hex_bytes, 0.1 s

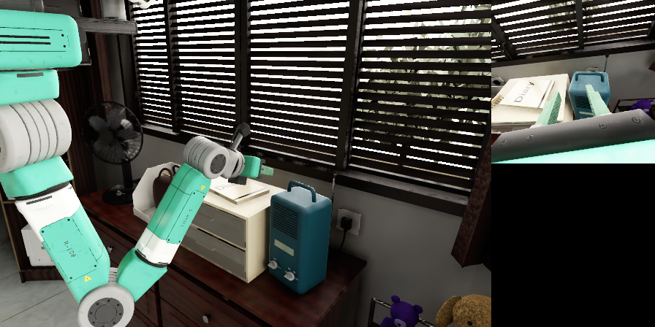R 37 295 821, 54 40 74, 83 -7 -56, 48. Camera 699, 0 32 95, 100 0 0

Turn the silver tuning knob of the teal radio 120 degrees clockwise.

6F58048957A57BF7F5975
